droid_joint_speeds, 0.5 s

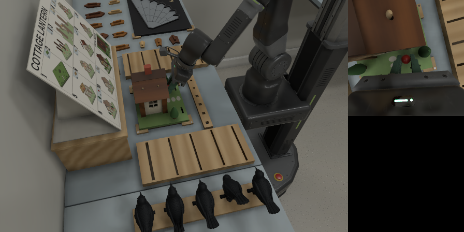R joints -14 17 125 -37 17 56, 455 2 42, 44 -8 -90, -16 -99 1, 23. Torso joints 326. Base. Camera 569 724 763, -11 -62 -77, -98 20 -2

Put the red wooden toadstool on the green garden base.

[0.02, 0.03, 0.04, -0.14, -0.06, 0.13, 0.66, 0.000, 0.000, 0.000, 0.000]
